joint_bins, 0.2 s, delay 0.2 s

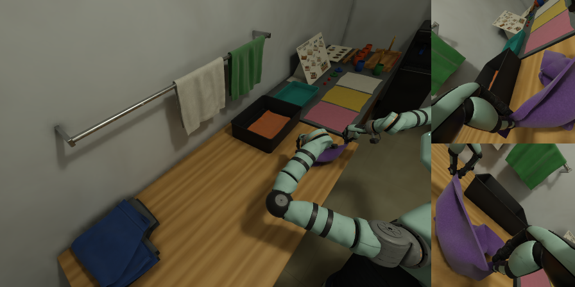R joints 115 63 -66 121 94 -96 101, 568 -66 911, 13 3 -99, 96 26 14, 0, tips 11 32 105, 18 39 104, 7 44 106. L joints 98 72 -49 115 94 -92 80, 611 155 913, 13 -3 -99, -96 26 -14, 0, tips 12 -31 106, 18 -43 106, 2 -43 106. Torso joints 71. Base. Camera 67 730 1644, 70 -21 -68, -36 -93 -9

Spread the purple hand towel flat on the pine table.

129 130 130 127 129 128 127 0 128 128 128 128 128 128 128 128 128 131 128 128 128 129 125 131 0 128 128 128 128 128 128 128 128 128 128 128 128 128
